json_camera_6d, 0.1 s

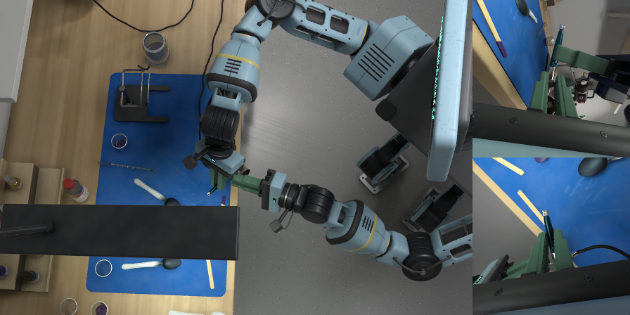R -45 63 1454, -5 66 75, -78 -49 38, 10. L 2 57 1470, -93 -28 24, -1 -62 -78, 10. Camera 1484, -3 -31 -95
{"right": {"position": [-0.045, 0.063, 1.454], "rotation": [-0.621, 0.565, -0.543, -0.782, -0.490, 0.385], "gripper": 0.010}, "left": {"position": [0.002, 0.057, 1.470], "rotation": [-0.365, 0.731, -0.577, -0.012, -0.623, -0.782], "gripper": 0.010}}

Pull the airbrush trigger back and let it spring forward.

{"right": {"position": [-0.045, 0.063, 1.453], "rotation": [-0.620, 0.565, -0.544, -0.783, -0.489, 0.385], "gripper": 0.000}, "left": {"position": [-0.001, 0.059, 1.467], "rotation": [-0.461, 0.698, -0.547, -0.011, -0.621, -0.784], "gripper": 0.006}}
